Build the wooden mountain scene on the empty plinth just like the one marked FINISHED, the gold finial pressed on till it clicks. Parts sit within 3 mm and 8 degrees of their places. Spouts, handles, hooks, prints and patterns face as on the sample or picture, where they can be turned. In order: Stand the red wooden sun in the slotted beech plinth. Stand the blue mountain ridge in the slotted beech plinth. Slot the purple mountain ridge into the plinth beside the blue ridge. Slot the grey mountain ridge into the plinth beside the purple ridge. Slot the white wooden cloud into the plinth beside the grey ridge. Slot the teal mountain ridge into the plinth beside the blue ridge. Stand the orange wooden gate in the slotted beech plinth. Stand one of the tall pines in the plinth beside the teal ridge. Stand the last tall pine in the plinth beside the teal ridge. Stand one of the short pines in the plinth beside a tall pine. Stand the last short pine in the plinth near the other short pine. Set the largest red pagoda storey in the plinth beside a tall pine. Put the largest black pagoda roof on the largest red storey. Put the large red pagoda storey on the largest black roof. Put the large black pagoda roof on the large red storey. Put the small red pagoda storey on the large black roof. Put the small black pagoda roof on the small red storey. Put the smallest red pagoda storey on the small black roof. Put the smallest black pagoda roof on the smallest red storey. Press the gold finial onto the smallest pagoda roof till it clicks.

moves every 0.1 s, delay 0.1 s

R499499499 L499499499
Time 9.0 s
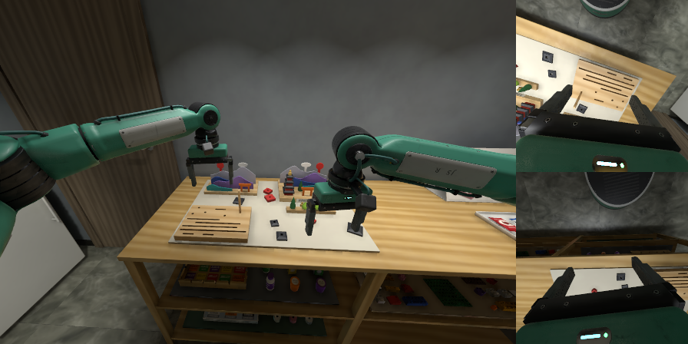C526 R547583330500600499400500490110e634541302 L463575375500600500401500490110e397531309 E494527

B502501502
B509502507
B518505513
B527507519
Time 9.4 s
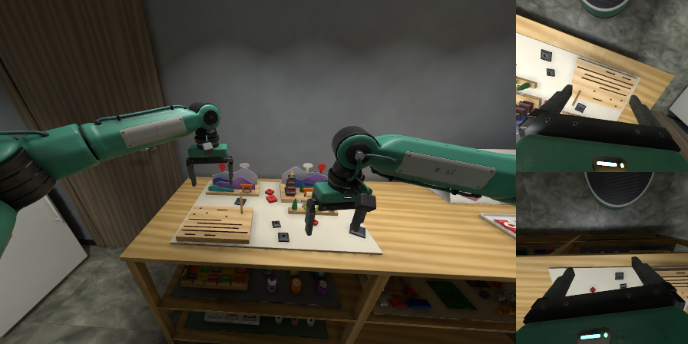C526 R547583330500600500400500490110e633541304 L463575375500600500400500490110e396532311 E494527

B535510524
B541512530
B546514534
B550515537
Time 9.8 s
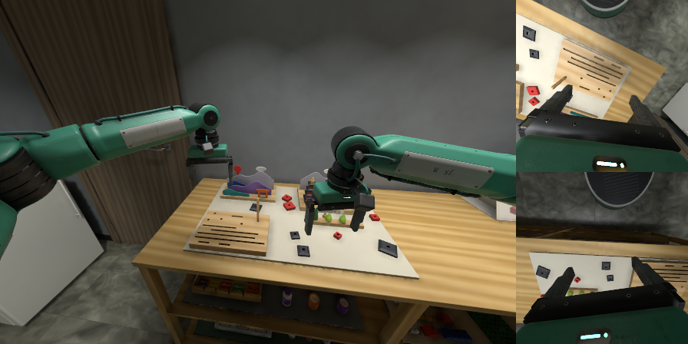C526 R547583330500600499400500490110e633541303 L463575375500600500401500490110e397532309 E494527

B554516539
L499500499 B555516540
B554516539
B552516538
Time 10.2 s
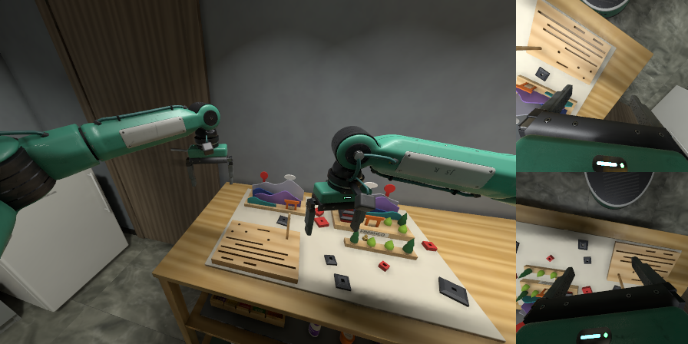C527 R547583330500600499400500490110e634541302 L463575374500600499401500490110e397531309 E494527

B549514536
B544512533
B538511528
B531509523
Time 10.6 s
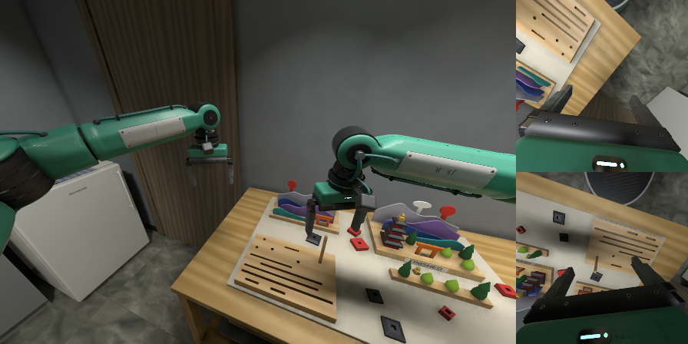C527 R547583329500600499400500490110e634541301 L463575374500600499400500490110e397531308 E494527

B524507517
B515504511
hold
hold
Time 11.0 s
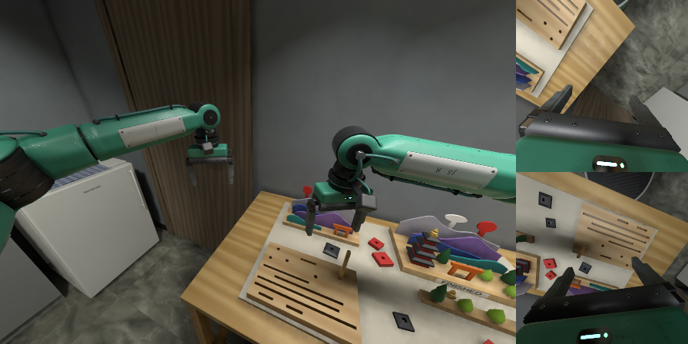C527 R547583329500600499400500490110e635541301 L463575374500600499400500490110e397531308 E494527

hold
hold
hold
hold
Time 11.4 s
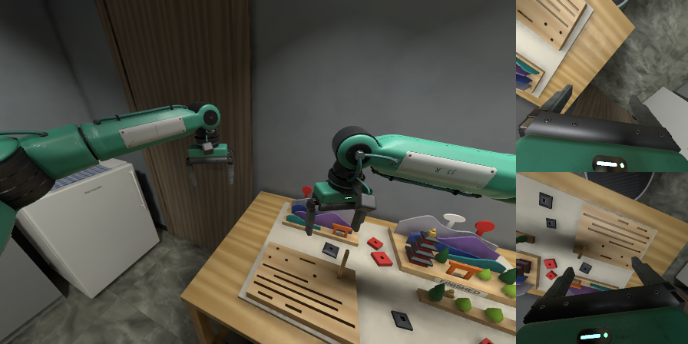C526 R547583330500600499400500490110e634541302 L463575375500600500400500490110e397531309 E494527

hold
hold
E498501
E481508
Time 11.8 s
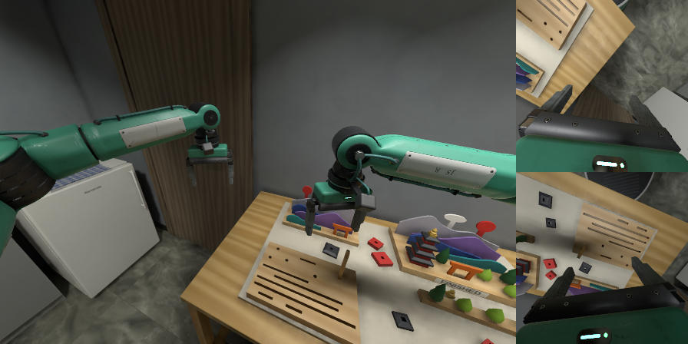C526 R547583330500600499401500490110e634541303 L463575374500600500401500490110e397531309 E494527

E452521
E422534
E405541
E409539
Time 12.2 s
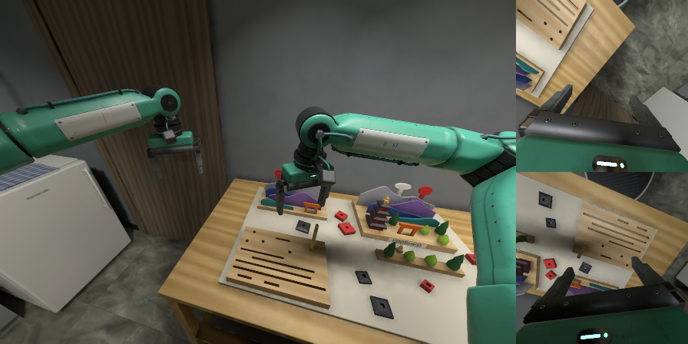C533 R517580339500600499407500464110e609538336 L425573360500600500407500464110e379529279 E479533

E435528
hold
hold
hold
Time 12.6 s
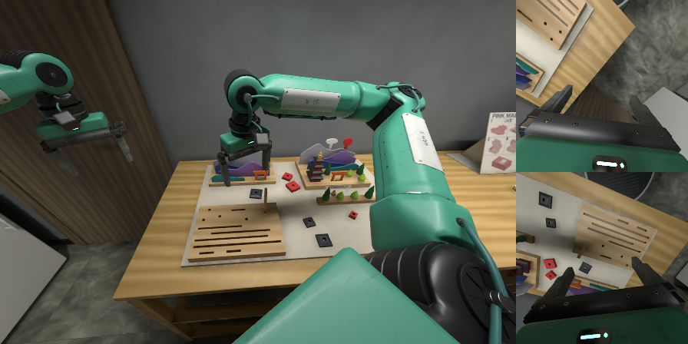C539 R493578341500600499417500444110e582536358 L397570341500600500417500444110e370527252 E466539

hold
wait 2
R499495502500502500460 L498500493
R497491506500505500460 L496501485
R494490512500509500460 L492502473
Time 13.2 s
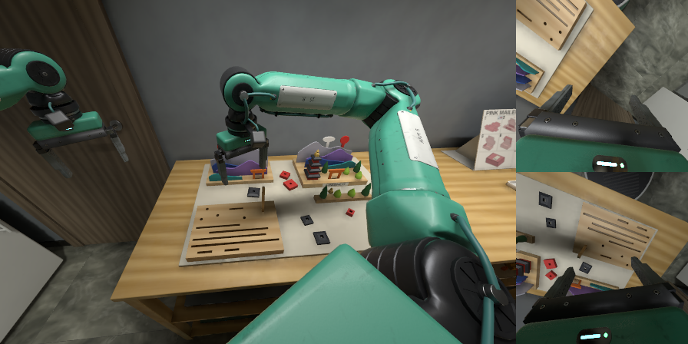C539 R492577342500600499416500446087e581536358 L396571338500600500417500444110e368527249 E466539

R492492518500514500460 L489504462
R489495527500520500460 L487505454
R486497535501525500479 L486505450e478504456
R484499540501527500500 L485506448e480504454
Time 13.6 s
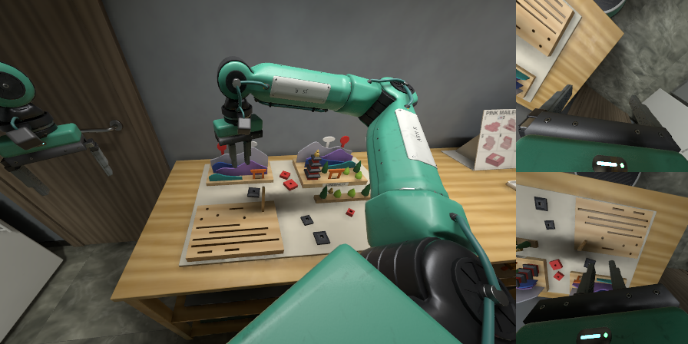C539 R488575352500600499405500468016e578535359 L392573322500600500417500444110e359528232 E466539

R483500541501529500500 L485506448e482508453
R483502542501530500500e481496504 L486505448e485510453
R483503543501530500500e480497504 L486505448e487511451
R484504544501530501500e478499504 L486505448e489512451
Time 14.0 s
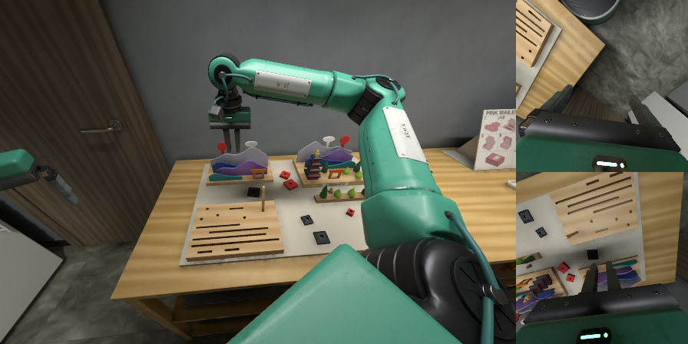C539 R480575371500600499401501512016e570534361 L385575300500600500417500444110e352532210 E466539

R484505543501530501500e476500505 L486506448e493513451
R483506543501531500500e474501504 L486505448
R483508543501530500500e470502504 L485505449
R483509544501530500500 L486505451
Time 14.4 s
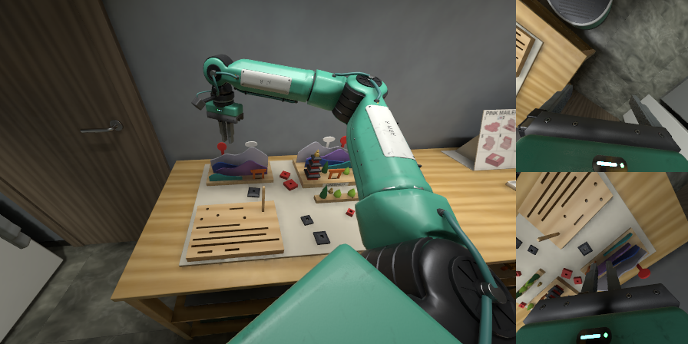C539 R473578390500600499416501555016e559534363 L379578277500600500417500444110e349539187 E466539

R484509543501530500500 L488505455
R484510543501530501500 L490504463500500500500
R484511544501530501500 L493503471
R484514542501529500500 L496501481
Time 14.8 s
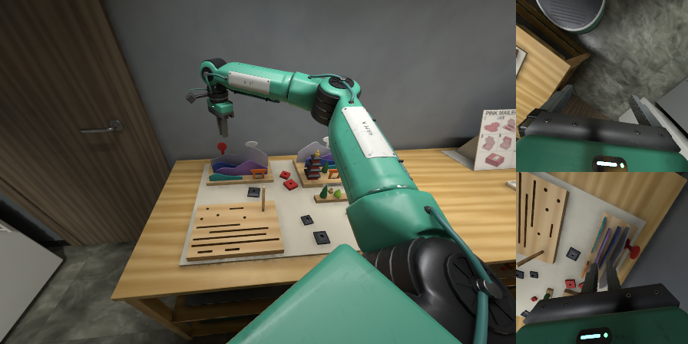C539 R466583410500600499449501586016e544536364 L373581260500600501417500444110e352546169 E466539

R485515539501527500500 L497500488
R488516532501522500500 L499500494
R491515525501518500500
R495512515501511501500
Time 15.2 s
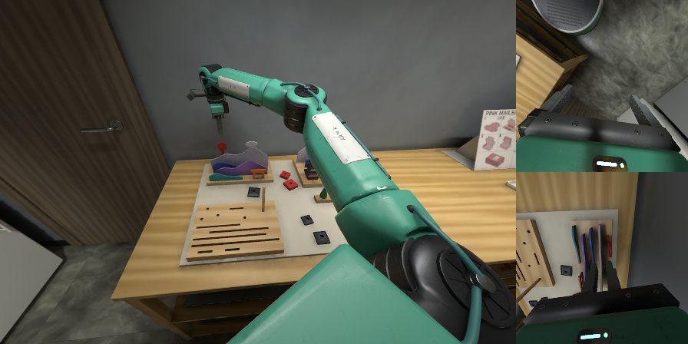C539 R460590426501600499484501599016e525542362 L372581255500600500417500444110e353547166 E466539

R498509506501505501500
R501504501
R501501499501500500500
hold
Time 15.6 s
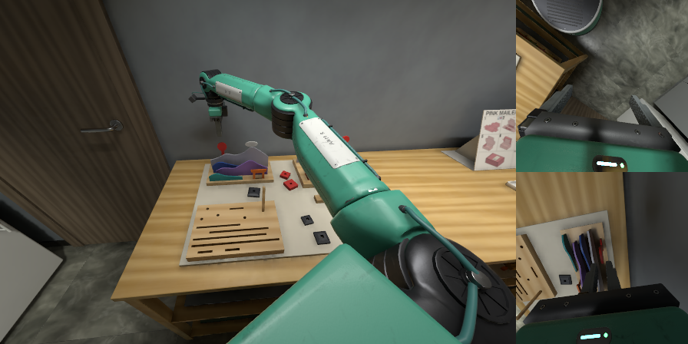C539 R458593429500600500492500600016e523543362 L372581255500600500417500444110e352547166 E466539

R501499499
hold
hold
R502499499 L502498499
R503499498
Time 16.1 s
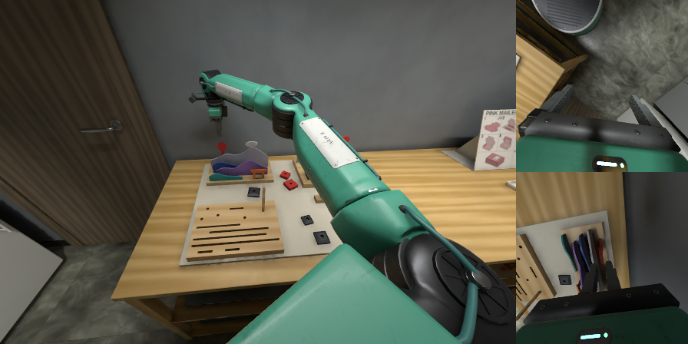C539 R458593429500600500492500600016e523543362 L372581255500600500417500444110e352547166 E466539

L502498499
hold
R501499499
hold
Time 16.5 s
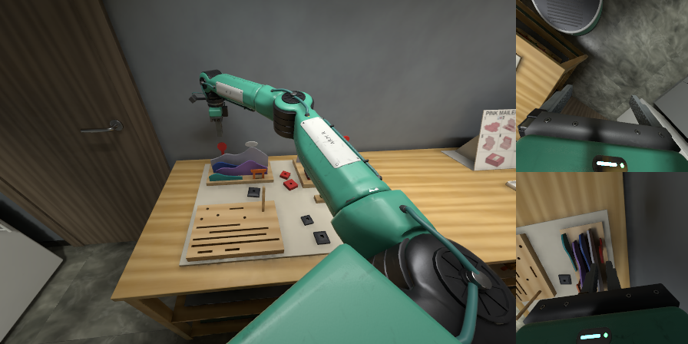C539 R459593429500600500492500600016e524543362 L372581255500600500417500444110e352547166 E466539

R501502499
R501507498
R502516498
R502526498499501501500
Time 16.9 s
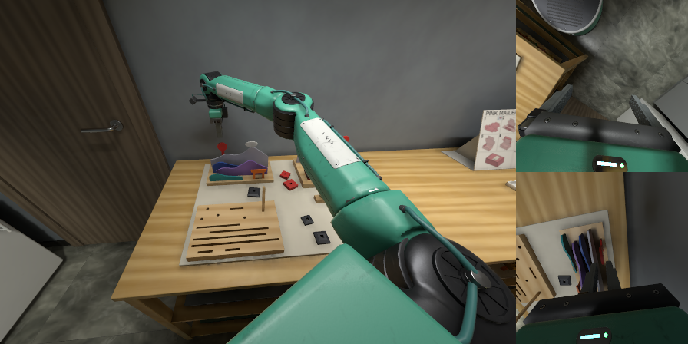C539 R459597428500600500492500600016e525545363 L372581255500600500417500444110e352547166 E466539

R501529499
R501526499
R501520499
R502513499
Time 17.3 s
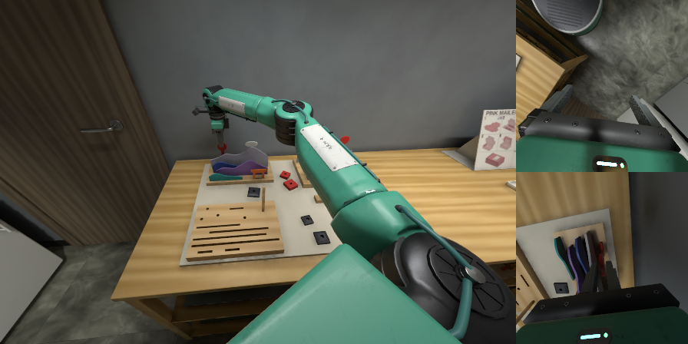C539 R459608428499600499493501600016e526550364 L372581255500600500417500444110e352547166 E466539

R502506499
hold
R501499499
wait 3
R501499499500500500484
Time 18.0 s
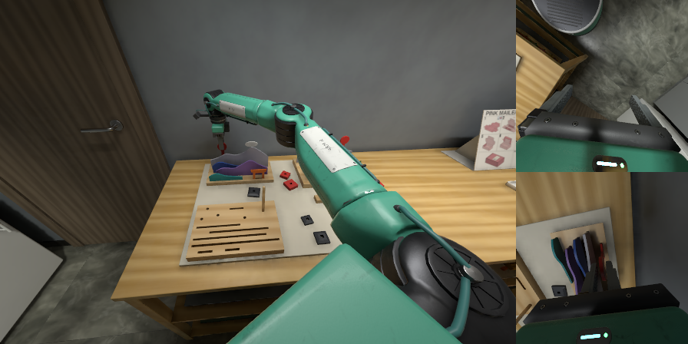C539 R459610428499600499493501600016e526551364 L372581255500600500417500444110e352547166 E466539

hold
hold
hold
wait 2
R502493499
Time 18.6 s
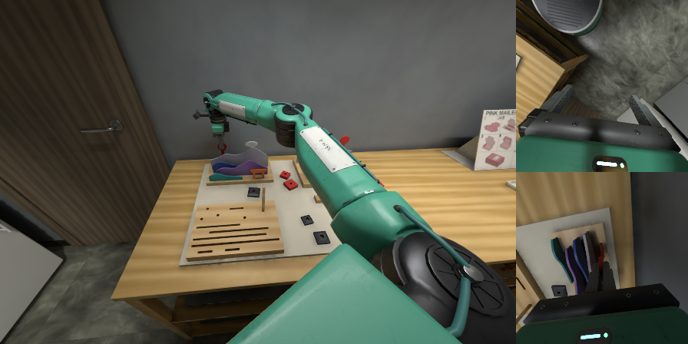C539 R459610428500600499493501600005e526551364 L372581255500600500417500444110e352547166 E466539

R502486499
R501478499
R501472499
R501461499
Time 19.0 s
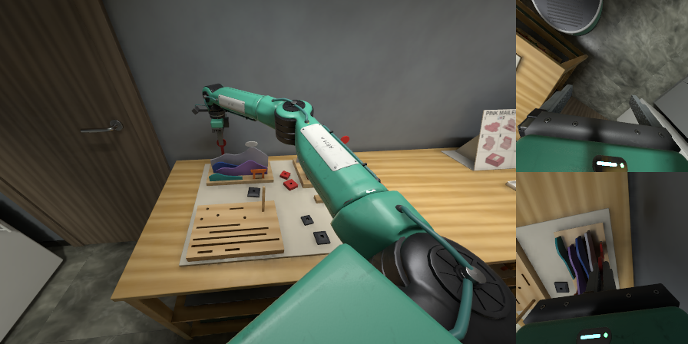C539 R459601428500600499493501600005e525547363 L372581255500600500417500444110e352547166 E466539

R502453498
R502452491
R502457481e507475497
R502467467
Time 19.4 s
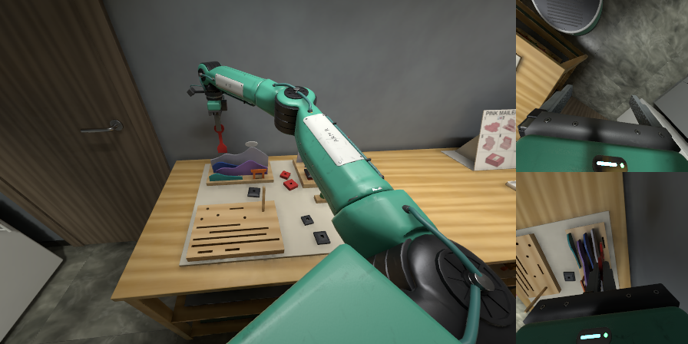C539 R459582425500600499493501600005e527537361 L373581255500600500417500444110e353547166 E466539

R503478455
R503488447
R503494445
R502499444499499500500
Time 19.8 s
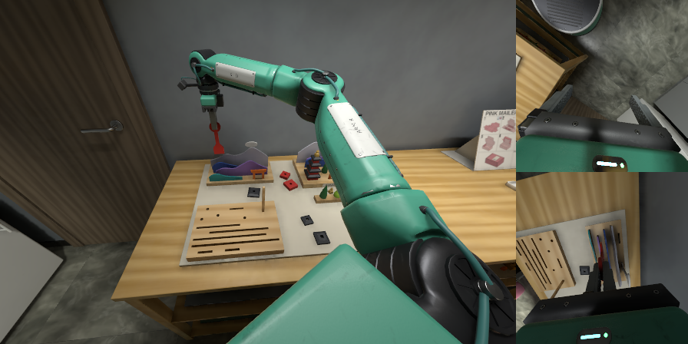C539 R459576403499600500493500600005e542531362 L372581255500600500417500444110e352547166 E466539

R502502444
R502505443e516496499
R502507444
R502509445
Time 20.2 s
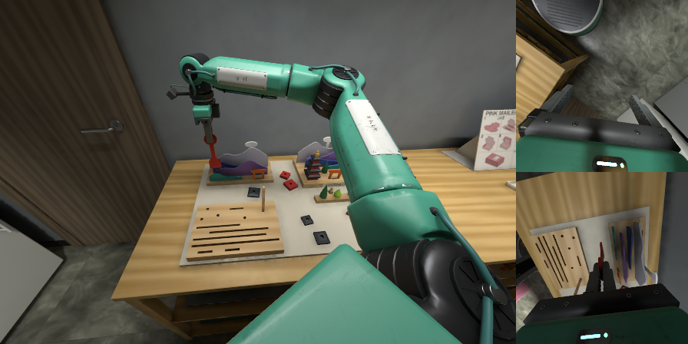C539 R460577379500600500492500600005e551529362 L372581255500600500417500444110e352547166 E466539

R501510445
R501511445
R502512445e498497499
R502513446
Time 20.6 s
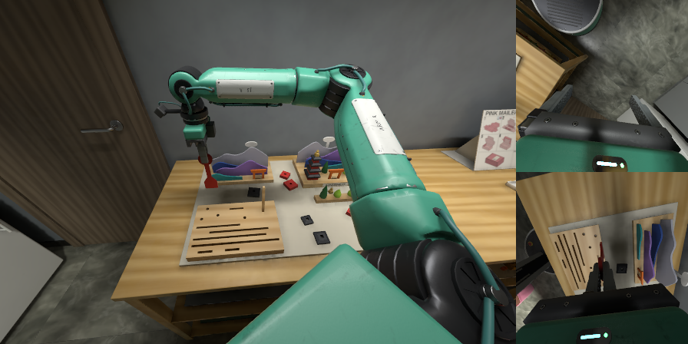C539 R460582355500600500492500600005e553528362 L372581255500600500417500444110e352547166 E466539

R501515446
R501517446
R502517448
R502518450e482498499
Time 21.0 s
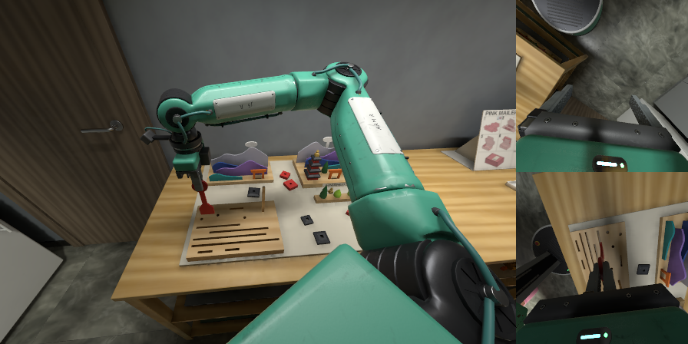C539 R461589332500600500492500600005e548528362 L372581255500600500417500444110e352547167 E466539

R502519454e479498498
R502519463
R501517473
R501513484
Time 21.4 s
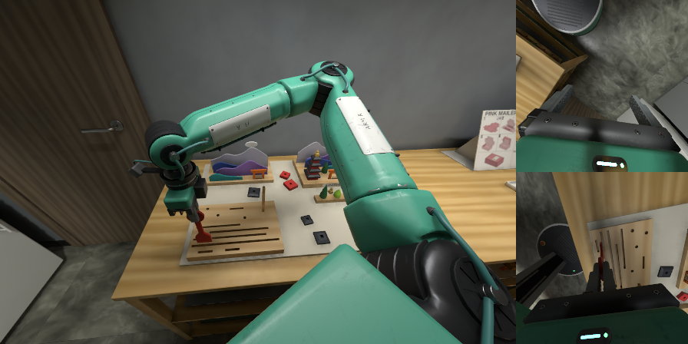C539 R461598316500600499492501600005e540528361 L372581255500600500417500444110e352547167 E466539

R502509493
R502505497
hold
hold
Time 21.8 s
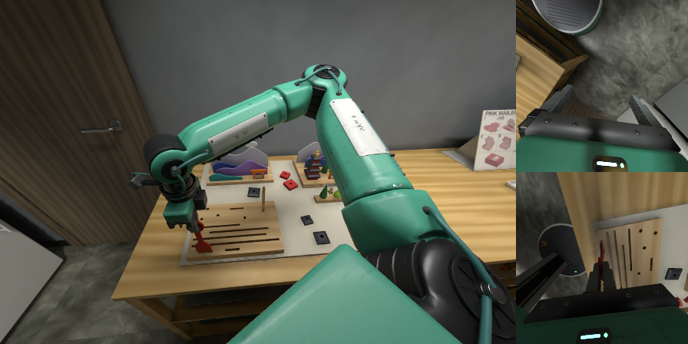C539 R461600314500600499492501600005e539529362 L372581255500600500417500444110e352547167 E466539

hold
hold
hold
R501499501
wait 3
R501500500
R500501500
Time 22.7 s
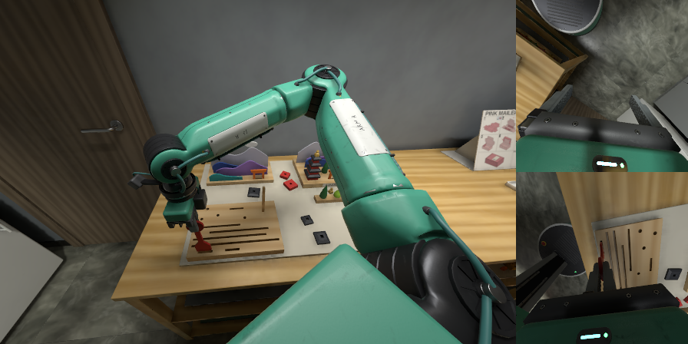C539 R461600314500600499492501600005e539529362 L372581255500600500417500444110e352547167 E466539

R500502500
R501503500
R501503500
R501502499
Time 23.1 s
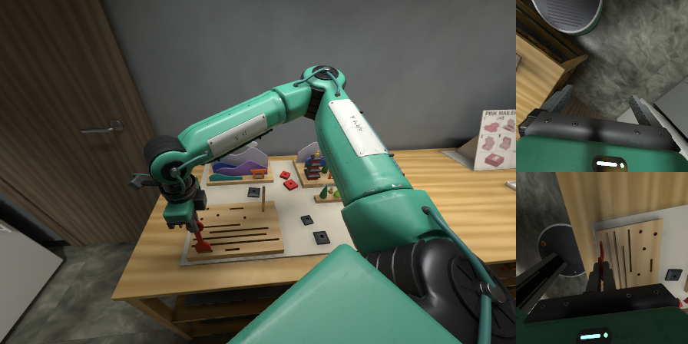C539 R460602314500600499492501600005e538530362 L372581255500600500417500444110e352547167 E466539

R501502499
R502502500
R502503500
R501503500
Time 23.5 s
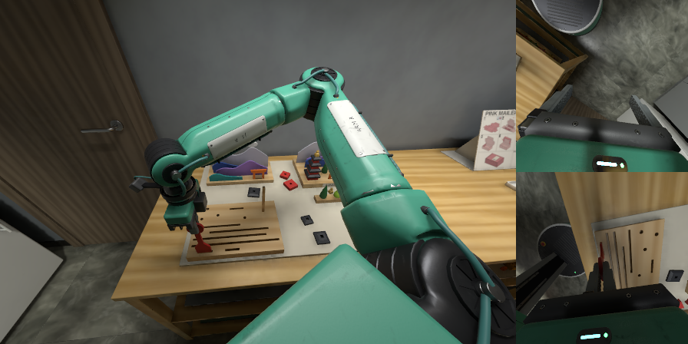C539 R460603314500600499492501600005e538530362 L372581255500600500417500444110e352547167 E466539

R501503499
R501504499
R501505500
R501505500
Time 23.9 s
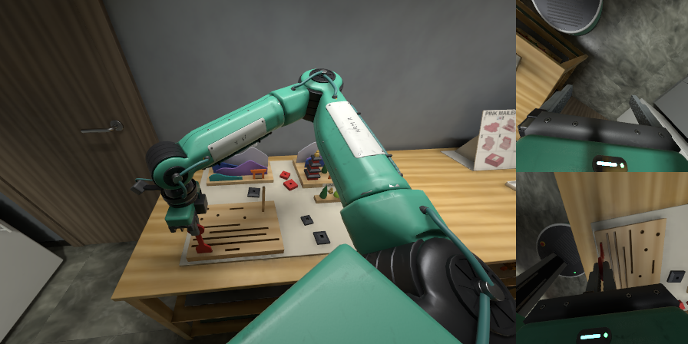C539 R460605314500600499492501600005e537532362 L372581255500600500417500444110e352547167 E466539

R501505500
R502505499
R502505499
R501503500
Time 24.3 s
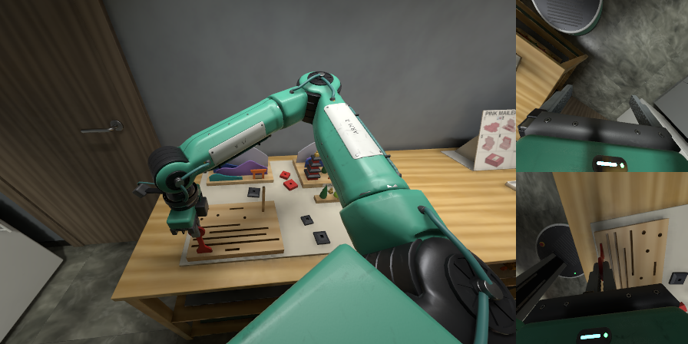C539 R461607314500600499492501600005e537533363 L372581255500600500417500444110e352547167 E466539

hold
hold
R501499500
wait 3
R501500500500500500510
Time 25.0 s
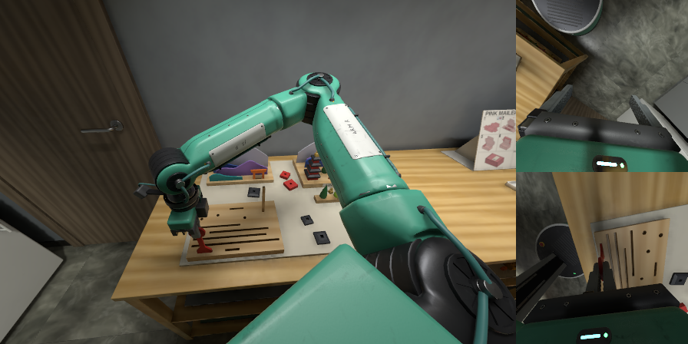C539 R460608314500600499492501600005e537533363 L372581255500600500417500444110e352547167 E466539

R501500500500500500508
hold
hold
R502499499
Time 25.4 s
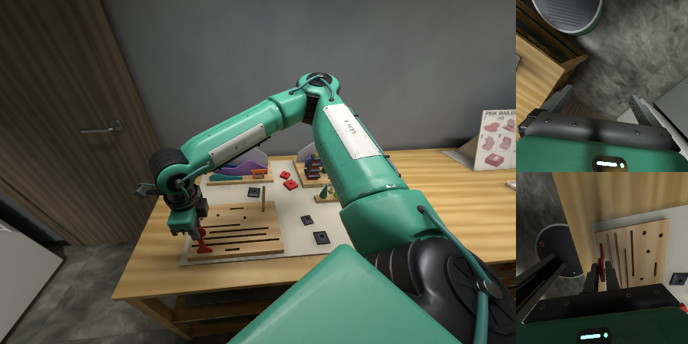C539 R460608314500600499492501600013e537533363 L372581255500600500417500444110e352547167 E466539

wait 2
R501499500
hold
R501496500
R501490500
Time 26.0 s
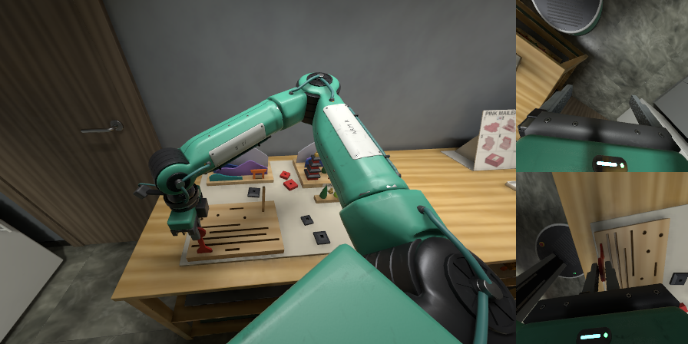C539 R460607314500600499492501600013e537533363 L372581255500600500417500444110e352547167 E466539

R502483500
R502477500
R502470506500506500500
R502465515500514500500
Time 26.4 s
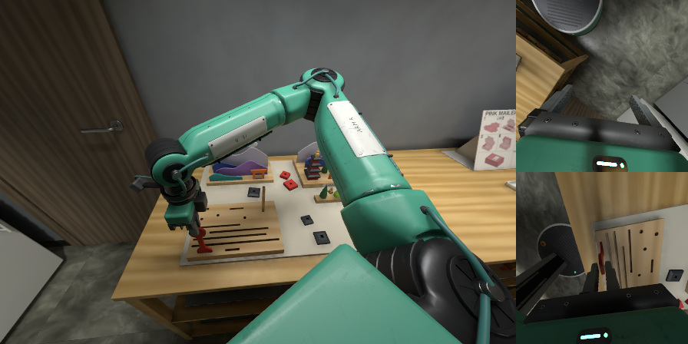C539 R461599315500600499493501600013e540528362 L372581255500600500417500444110e352547167 E466539

R503469523500521500500
R504478529500526500500e519488497
R505487532500528500500
R504492532500529500500
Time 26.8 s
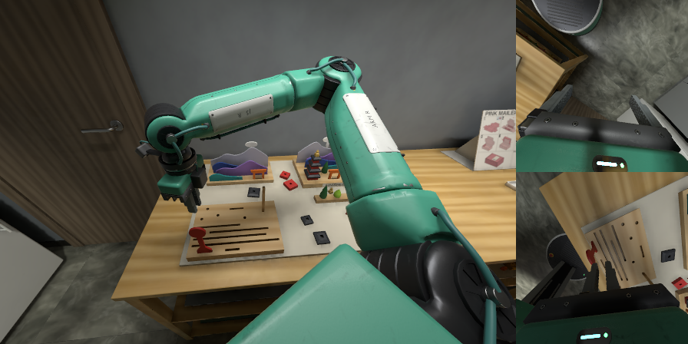C539 R461588326500600499527501596013e548523360 L372581255500600500417500444110e352547167 E466539

R504496532500529500500
R504498532501529500500
R504501532501528500500
R504502532501529500500e508500500
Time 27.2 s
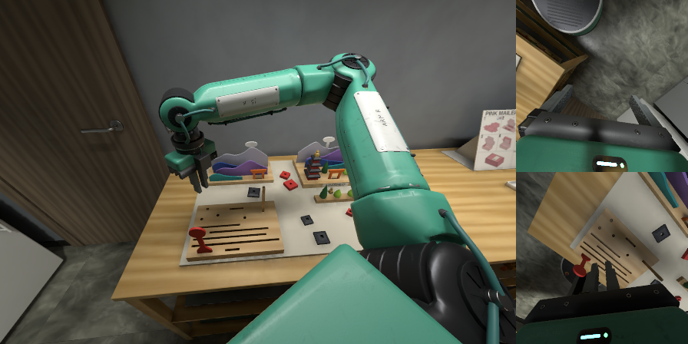C539 R462587340500600499565501576013e553524360 L372581255500600500417500444110e352547166 E466539

R504504532500529500500e507500500
R504505532500529501500e506501500
R504506532501528501500
R504506532501529500500
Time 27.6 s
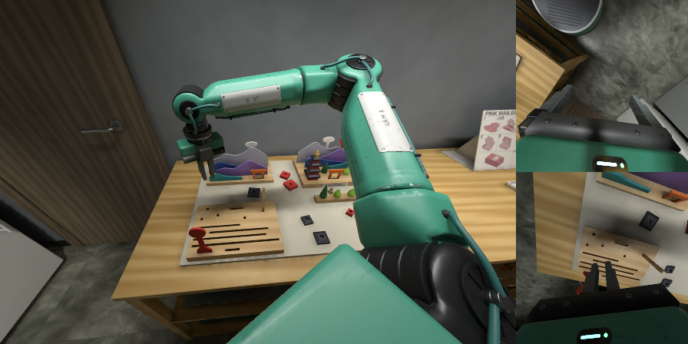C539 R464589354499600499592501540013e556524360 L372581255500600500417500444110e352547166 E466539

R504507531500529500500
R505509532500529500500
R504509532500528500500
R504510532500529500500
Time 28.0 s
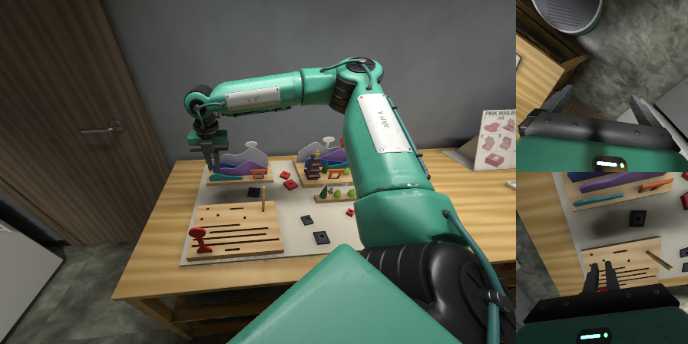C539 R465593368500600499600500497013e557526361 L372581255500600500417500444110e352547166 E466539

R504510531501529500500
R504511531501528500500e495503501
R504512532501528501500e493504502
R504512532500529501500e493507503
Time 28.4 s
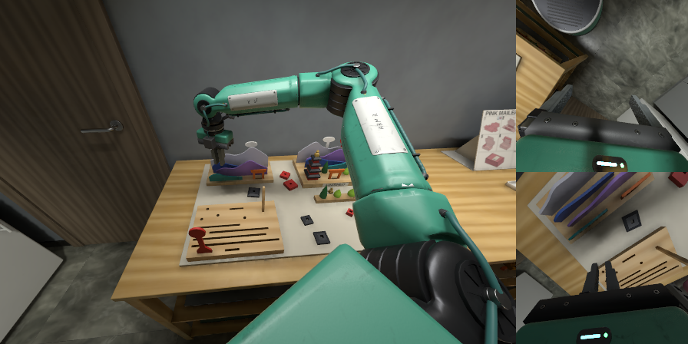C539 R466598382500600500589500455013e556528362 L372581255500600500417500444110e352547166 E466539

R504513531500529500500e491507503
R504514531500529500500
R503514531501528500500
R504516531501528500500
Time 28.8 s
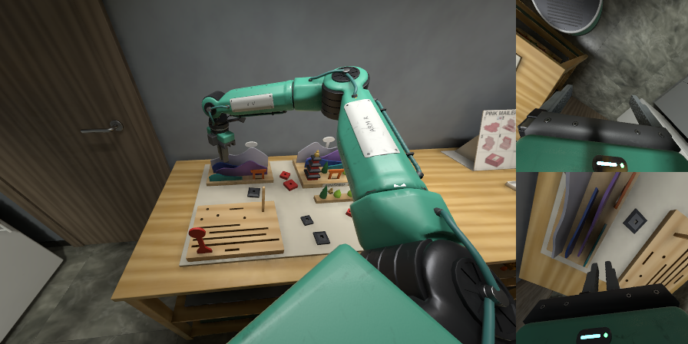C539 R468604396500600499561500421013e552532363 L372581255500600500417500444110e352547166 E466539

R504517531501528500500
R504518529500527501500
R503517524500522501500
R503516519501518500500
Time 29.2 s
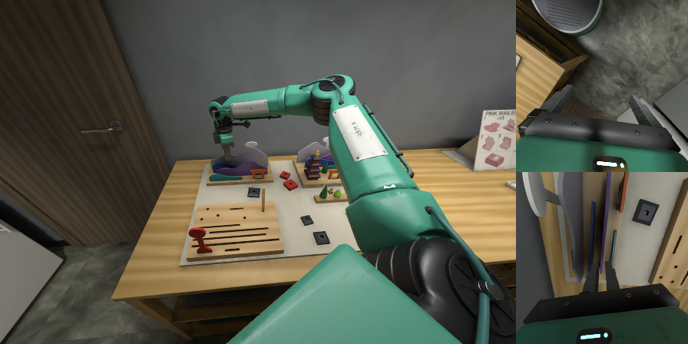C539 R469612410500600499524499403013e547537364 L372581255500600500417500444110e352547166 E466539

R502513512501512500500
R501509506500506500500
R501506502500503500500
hold
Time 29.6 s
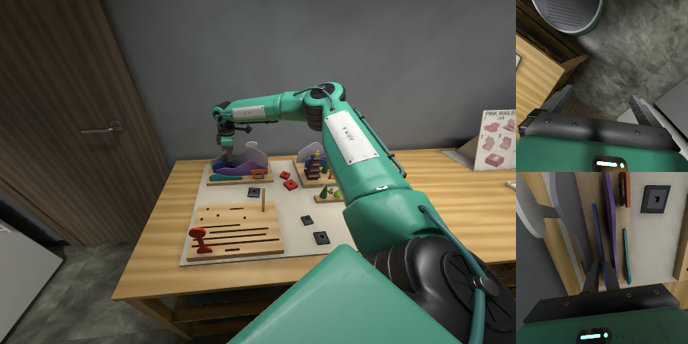C539 R469618414500600500508500400013e545540365 L372581255500600500417500444110e352547166 E466539

R501499500
hold
hold
R501502498
R501506498
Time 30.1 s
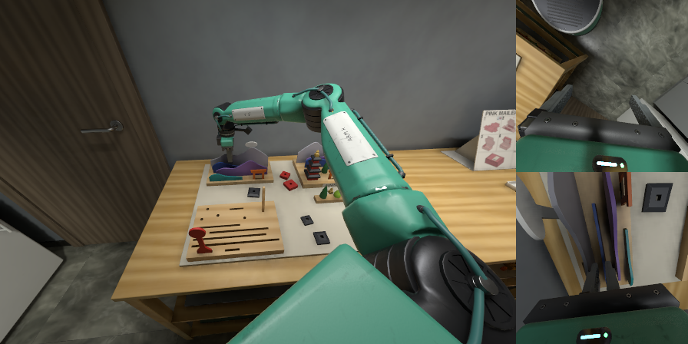C539 R469618415500600500508500400013e545540365 L372581255500600500417500444110e352547166 E466539

R502513498499500500500
R502519499
R501521499
R501518499
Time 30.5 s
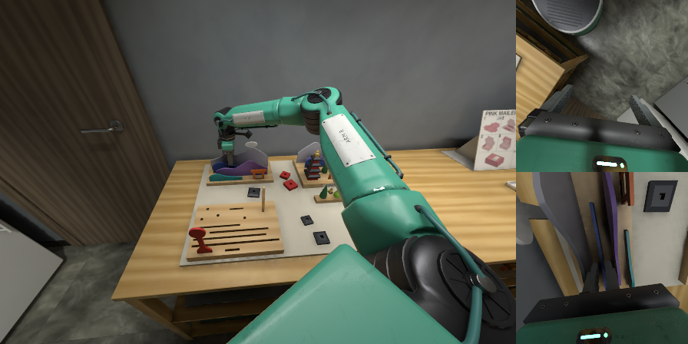C539 R470625414500600499508499400013e544544366 L372581255500600500417500444110e352547166 E466539

R501513499
R501508499
R501503500
hold
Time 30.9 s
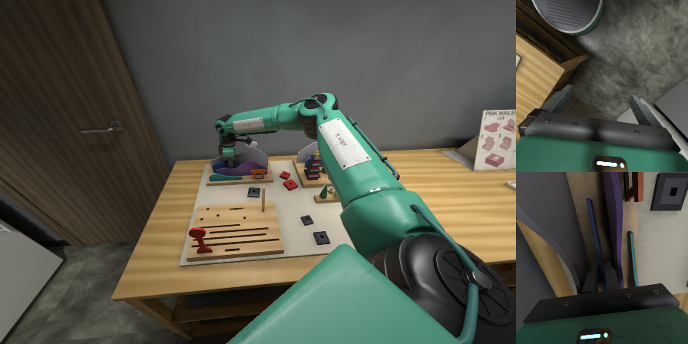C539 R470631414500600499508499400013e543546366 L372581255500600500417500444110e352547166 E466539

hold
R501499499500500500487
hold
hold
